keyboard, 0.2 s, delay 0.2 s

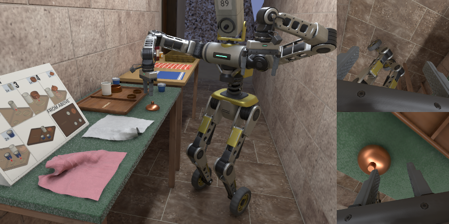R -105 396 1241, 0 100 0, -57 0 82, 47. L 362 207 934, 0 100 0, -100 0 5, 110. Base. Camera 480, 1 38 92, 100 -1 0

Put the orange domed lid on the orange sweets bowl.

R> d6 s8 q1
